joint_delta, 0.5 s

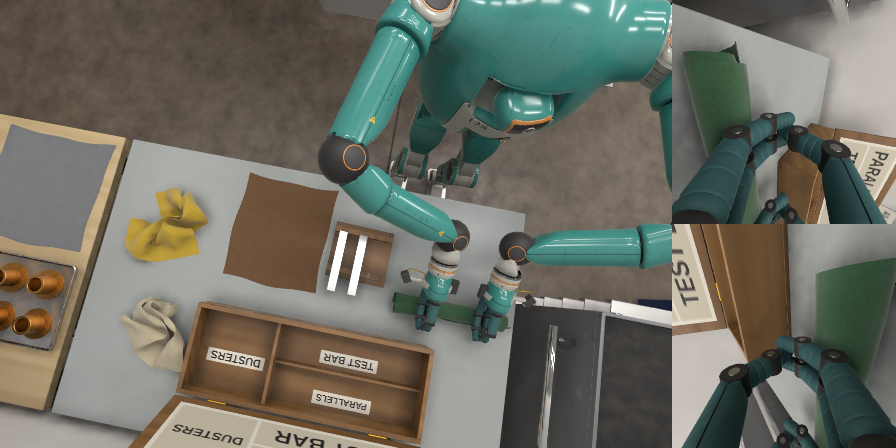R joints 94 40 -100 99 20 -68 -69, 622 -71 895, 85 1 -53, -53 1 -85, 0, tips 0 1 143, 12 0 144, -12 0 144. L joints 94 39 -100 99 -161 68 110, 619 65 892, 85 -1 -53, 53 -1 85, 0, tips 0 0 143, 12 3 143, -12 4 144. Torso joints 469. Base. Camera 577 -295 1804, -16 -3 -99, -20 98 0

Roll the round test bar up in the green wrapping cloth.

R495504496530481471514500t500519488i500487493m500488492 L491505500530478526517500t500481487i500510493m500514492
